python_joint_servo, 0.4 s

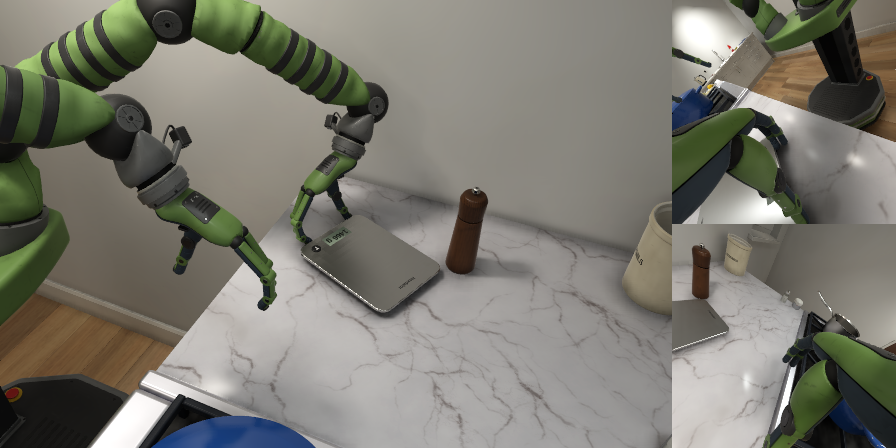R joints -37 38 5 96 -63 46 80, 600 110 178, 0 0 -100, 100 0 0, 118, tips 15 -28 141, 23 110 144, 6 110 144. L joints 8 46 -33 73 30 85 -160, 609 458 20, 12 -5 -99, 44 90 1, 94, tips 15 14 145, 23 -95 144, 7 -95 144. Torso joints 495. Camera 958 -366 762, -29 72 -64, 92 39 3
right.servo_j([-0.651, 0.656, 0.088, 1.678, -1.096, 0.808, 1.393])
right.gripper.move(0.118)
right.move_thumb(0.015, -0.028, 0.141)
right.move_index(0.023, 0.110, 0.144)
right.move_middle(0.006, 0.110, 0.144)
left.servo_j([0.144, 0.808, -0.569, 1.280, 0.530, 1.487, -2.798])
left.gripper.move(0.094)
left.move_thumb(0.015, 0.014, 0.145)
left.move_index(0.023, -0.095, 0.144)
left.move_middle(0.007, -0.095, 0.144)
torso.move(0.495)

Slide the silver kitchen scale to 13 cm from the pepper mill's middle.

right.servo_j([-0.651, 0.656, 0.089, 1.677, -1.094, 0.810, 1.391])
left.servo_j([0.102, 0.903, -0.544, 1.126, 0.615, 1.481, -2.623])
left.gripper.move(0.093)
left.move_thumb(0.012, 0.014, 0.145)
left.move_middle(0.006, -0.095, 0.144)
